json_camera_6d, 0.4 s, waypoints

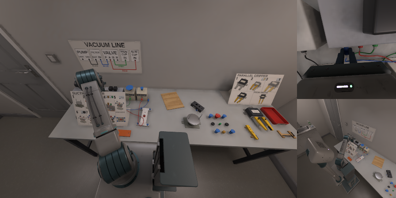R -420 5 987, 1 58 82, 100 3 -4, 14. Base. Head -87 48. Camera 790, 0 -66 -75
{"arm": {"position": [-0.420, 0.005, 0.987], "rotation": [0.049, -0.815, 0.577, 0.999, 0.034, -0.036], "gripper": 0.014}, "base": [0.000, 0.000, 0.000], "head": [-1.519, 0.845]}

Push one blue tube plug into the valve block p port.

{"arm": {"position": [-0.419, 0.000, 0.993], "rotation": [0.048, -0.839, 0.543, 0.999, 0.036, -0.034], "gripper": 0.000}, "base": [0.000, 0.000, 0.000], "head": [-1.505, 0.841]}
